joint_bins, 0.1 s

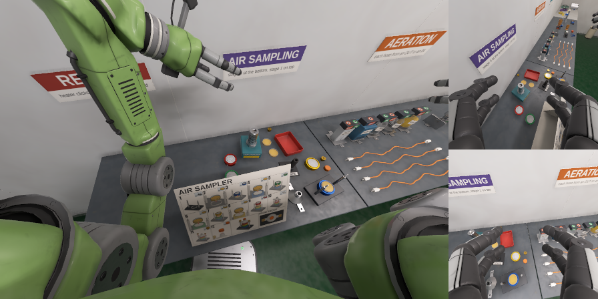R joints 67 27 84 35 115 -145 112, 449 -553 526, 81 11 -58, 14 -99 1, 67, tips 18 -41 147, 18 41 147, -18 41 146, -18 -42 146. L joints -3 8 96 65 117 -162 154, 480 26 550, 51 -64 -57, -78 -63 0, 86, tips 18 51 147, 18 -51 147, -18 -51 147, -18 51 147. Torso joints 705. Base. Camera 105 3 741, 57 2 -82, 3 -100 0

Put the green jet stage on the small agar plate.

128 128 128 128 128 128 128 134 128 128 128 128 128 128 128 128 128 128 128 128 128 128 128 128 128 128 128 174 128 128 128 128 128 128 128 128 128 128 128 128 128 130 145 128
